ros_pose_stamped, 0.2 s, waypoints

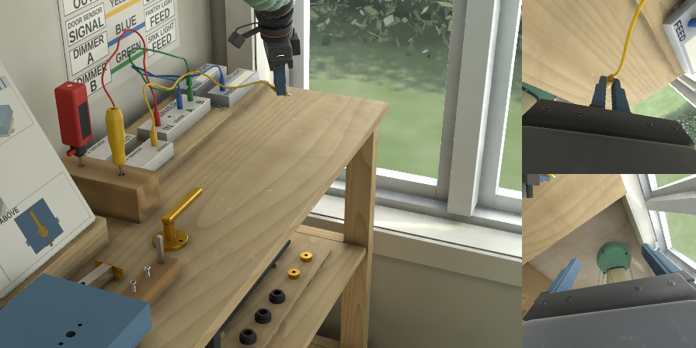R 637 -69 341, 0 0 -100, 0 -100 0, 110. L 837 85 95, 6 -16 -98, 74 -66 16, 11. Camera -252 1356 795, 59 -65 -48, -75 -66 -2
right_pose: {position: {x: 0.6373, y: -0.0686, z: 0.3406}, orientation: {x: 1.000, y: -0.001, z: -0.001, w: 0.000}}
right_gripper: {position: 0.1100}
left_pose: {position: {x: 0.8372, y: 0.0854, z: 0.0947}, orientation: {x: 0.910, y: 0.405, z: -0.005, w: 0.088}}
left_gripper: {position: 0.0112}

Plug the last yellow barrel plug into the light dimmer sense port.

right_pose: {position: {x: 0.6376, y: -0.0685, z: 0.3405}, orientation: {x: 1.000, y: -0.001, z: -0.001, w: 0.001}}
left_pose: {position: {x: 0.8684, y: 0.1257, z: 0.0986}, orientation: {x: 0.929, y: 0.349, z: 0.112, w: 0.052}}
left_gripper: {position: 0.0000}
